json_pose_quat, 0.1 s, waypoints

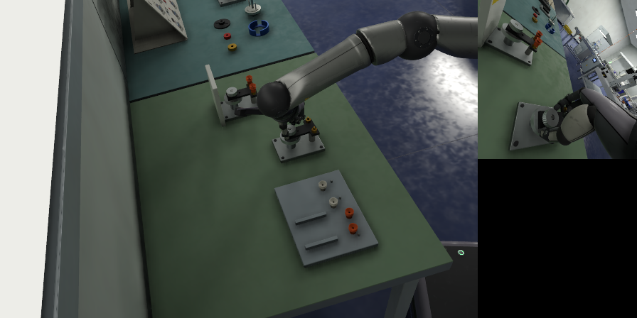R 594 -119 72, 0 0 -100, -29 -96 0, 24, tips 12 14 105, 13 65 106, 5 37 61, -8 34 54. Base. Camera 517 628 817, 19 -65 -74, -98 -12 -15
{"arm": {"position": [0.594, -0.119, 0.072], "rotation": [0.002, -0.989, 0.149, 0.001], "gripper": 0.024, "thumb": [0.012, 0.014, 0.105], "index": [0.013, 0.065, 0.106], "middle": [0.005, 0.037, 0.061], "ring": [-0.008, 0.034, 0.054]}, "base": [0.000, 0.000, 0.000]}

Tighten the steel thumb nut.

{"arm": {"rotation": [0.002, -0.990, 0.144, 0.001], "thumb": [0.012, 0.014, 0.104], "index": [0.013, 0.064, 0.106], "middle": [0.005, 0.037, 0.062], "ring": [-0.008, 0.034, 0.056]}, "base": [0.000, -0.001, 0.000]}
